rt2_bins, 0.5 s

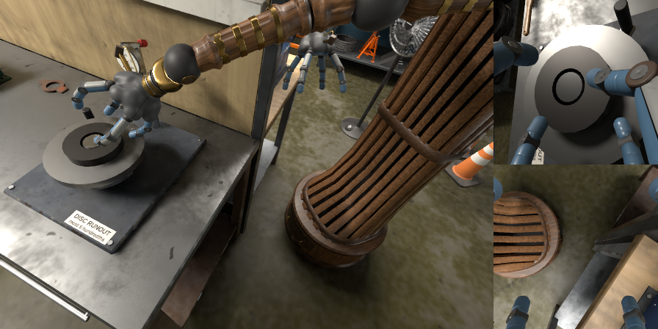R 378 -178 1074, 10 49 -86, 57 -74 -35, 195, tips 0 -110 179, 109 0 179, 0 109 179, -109 0 179. L 1060 -126 1104, 74 -27 -62, -26 -96 11, 77, tips 0 30 179, 67 0 179, 0 -67 179, -84 6 184. Camera 917 460 1559, -28 -57 -77, -94 34 9

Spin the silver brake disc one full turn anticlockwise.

0 129 129 128 128 128 128 0 128 128 128 128 128 128 128 128 128 128 128 128 130 126 161 125 125 128 154 128 128 128 128 128 128 128 128 128 129 118 129
